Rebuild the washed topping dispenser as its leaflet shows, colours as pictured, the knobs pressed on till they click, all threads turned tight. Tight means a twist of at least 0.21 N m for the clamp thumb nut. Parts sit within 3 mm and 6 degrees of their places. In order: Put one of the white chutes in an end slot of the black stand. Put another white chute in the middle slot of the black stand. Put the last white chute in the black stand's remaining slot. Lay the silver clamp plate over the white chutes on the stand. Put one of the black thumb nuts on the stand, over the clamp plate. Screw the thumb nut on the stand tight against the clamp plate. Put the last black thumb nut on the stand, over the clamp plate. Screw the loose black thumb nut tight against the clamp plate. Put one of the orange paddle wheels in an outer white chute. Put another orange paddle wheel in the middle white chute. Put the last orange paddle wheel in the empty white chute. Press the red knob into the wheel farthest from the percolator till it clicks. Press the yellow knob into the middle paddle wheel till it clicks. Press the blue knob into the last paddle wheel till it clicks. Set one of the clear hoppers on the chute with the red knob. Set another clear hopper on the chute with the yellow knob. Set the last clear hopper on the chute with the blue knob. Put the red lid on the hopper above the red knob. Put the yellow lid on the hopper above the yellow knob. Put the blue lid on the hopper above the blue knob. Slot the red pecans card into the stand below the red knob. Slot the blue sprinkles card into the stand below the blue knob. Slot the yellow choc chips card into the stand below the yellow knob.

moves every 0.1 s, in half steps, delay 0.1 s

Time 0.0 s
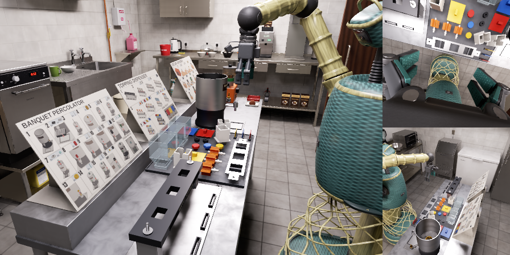C523 R554557505500600500533500594112e636483591

hold
R500496500
R500486500e500486500
R500472500e500470500
R501460498e500458500
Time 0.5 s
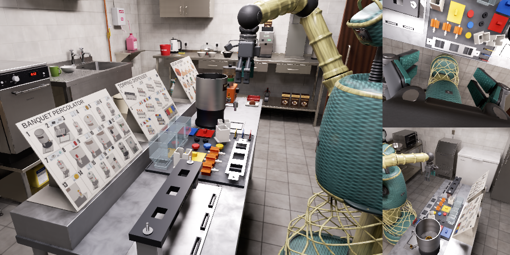C523 R554554505500600500533500594112e636480591

R501450498e502456499
R500448500e502456499
R500454500e502458501
R500458500e500458500
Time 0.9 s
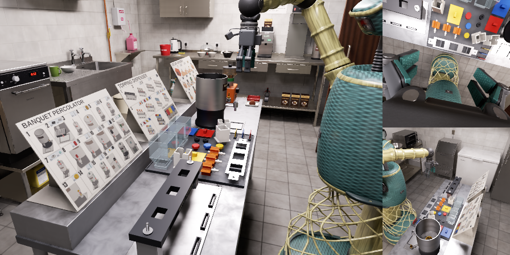C523 R554544505500600500533500594112e637471591

R500460500e500458500
R501456498e500458500
R501456498e500458500
R500458500e500458500
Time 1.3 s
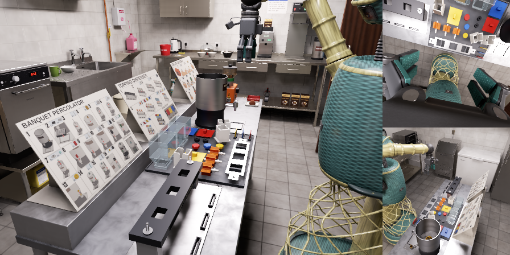C523 R554535505500600500533500594112e637464591

R500460500e500458500
R500460500e500458500
R500458500e500458500
R501464498e498460501
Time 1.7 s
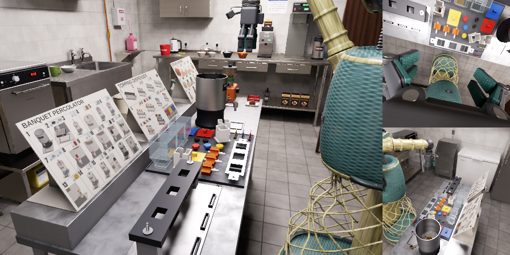C523 R554525505500600500533500594112e637453591

R501478498e496466501
R500492500
hold
R500500500
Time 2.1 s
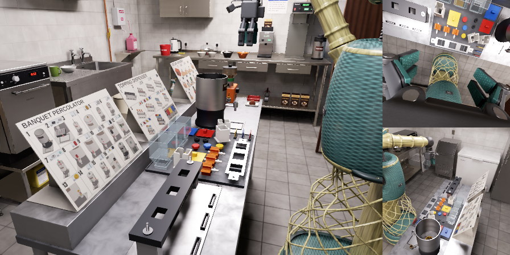C523 R554523505500600500533500594112e636448591

hold
hold
hold
B499500495
B497500488
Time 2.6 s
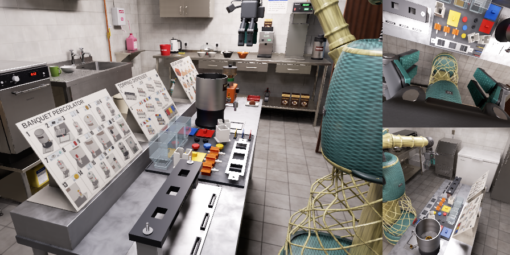C523 R554523505500600500534500594112e637448591

B496500479
B494500470
R501498502 B492500463
B491500456
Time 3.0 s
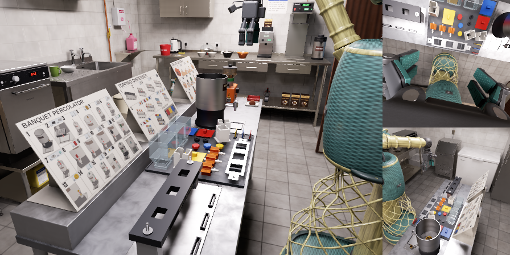C523 R558523516500600500541500591112e648448594

R502498501 B489501448
B488501441
B486501436
B485501431
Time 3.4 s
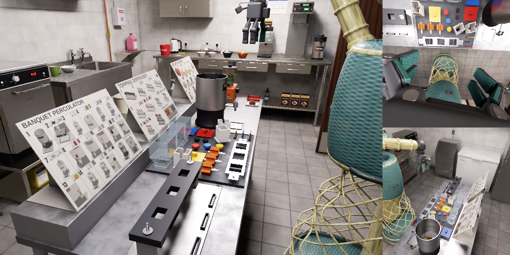C523 R567523533500600500554500584112e664448597

B485501426
R502500501 B484501423
B483501420
B482501418
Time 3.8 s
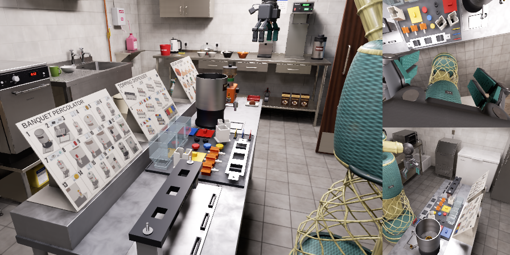C523 R589523558500600500574500568112e702448595

B482501416
B482501416
B483502417
B483502417
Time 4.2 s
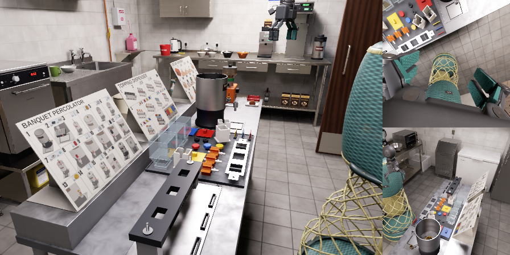C523 R616523577500600500588500547112e735448585

B483501421
B484501425
B485501428
B485501433
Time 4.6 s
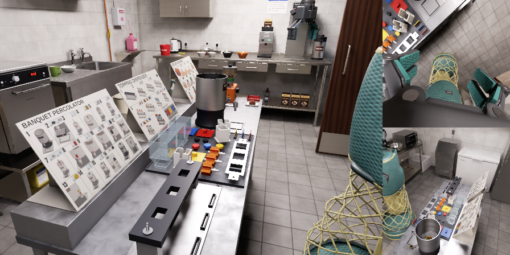C523 R644523588500600500597500526112e761448568

R498500499 B486501438
B488501444
B490501451
R498500501 B491501458
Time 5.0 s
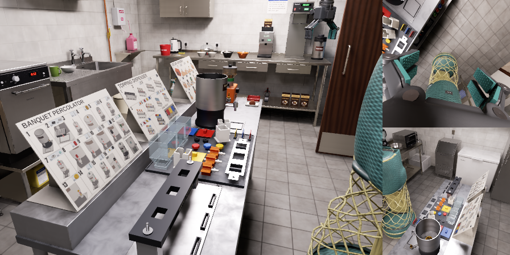C523 R666523591500600500600500509112e778448552

R498500501 B493501466
B495501474
B496501482
R496500501 B498500490
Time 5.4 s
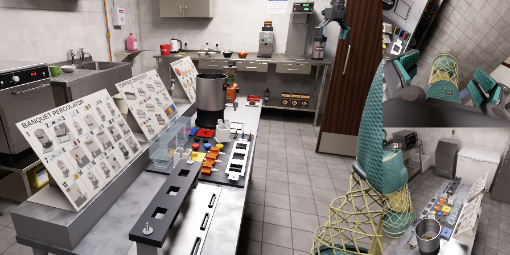C523 R677523592500600500600500501112e785448543

B498500500
B493500511
B484500524
R497498495 B476500537
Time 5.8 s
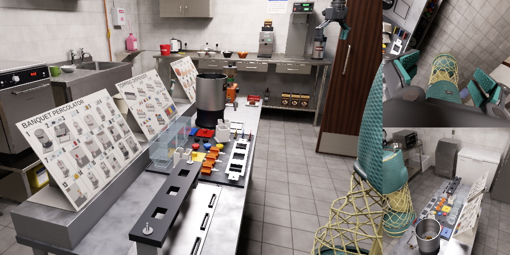C523 R673523588500600500600500503112e783448542

R496498493 B470499550
B463498561
B457498567
R499498496 B453497572
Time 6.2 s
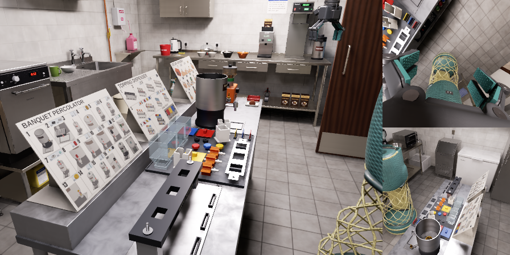C523 R656523569500600500599500517112e774448539

R502496494 B450496578
B449496579
B448496578
B449496575
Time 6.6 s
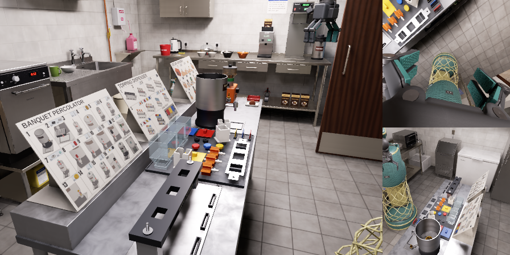C523 R633523528501600500591499542112e752448528

B452497570
B457497563
B463498556
B469498545
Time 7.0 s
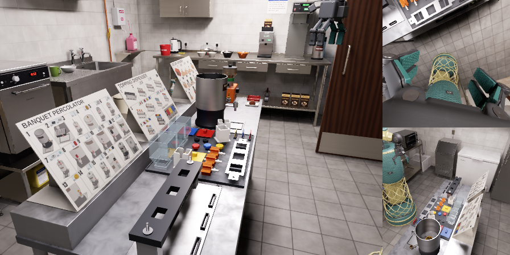C523 R624523494500600501581499558112e740448517

R501500502 B477499534
R501500502 B485499522
B493499510
R500502506 B500499507
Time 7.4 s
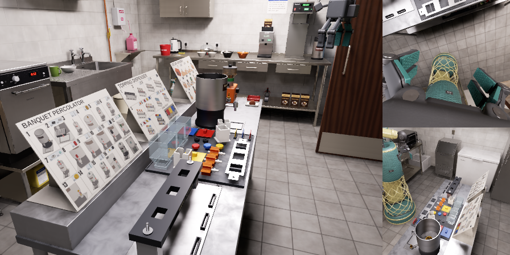C523 R622522481500600501577499564112e737448513

B506499516
R498500499 B511500529
B516500542
B519500553
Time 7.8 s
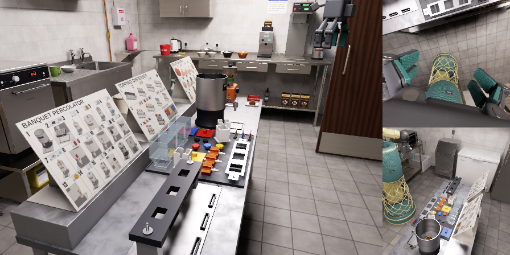C523 R614522476500600500572500570112e726448516

R496502499 B522501563
B525501571
R497500497 B527501575
B528501578
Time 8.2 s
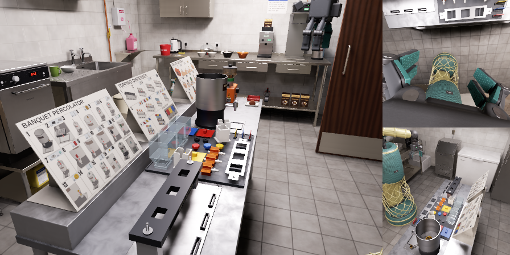C523 R593523459500600500556500583112e695448520

B528502580
B527502579
B526502573
B524501566
